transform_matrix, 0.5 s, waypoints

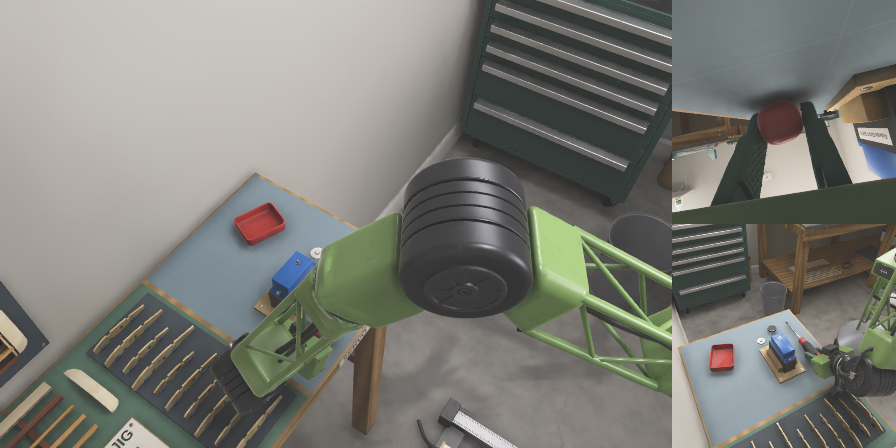R 826 34 871, -20 -79 -58, 97 -24 0, 33. Base. Camera 599 541 1886, 24 -57 -79, -93 -37 -1
matrix: 0.140 0.970 -0.200 0.826 0.563 -0.244 -0.790 0.034 -0.815 -0.002 -0.580 0.871; gripper: 0.033
base: 0.000 0.000 0.000

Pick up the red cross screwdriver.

matrix: 0.148 0.970 -0.195 0.826 0.581 -0.245 -0.776 0.034 -0.800 0.002 -0.599 0.878; gripper: 0.000
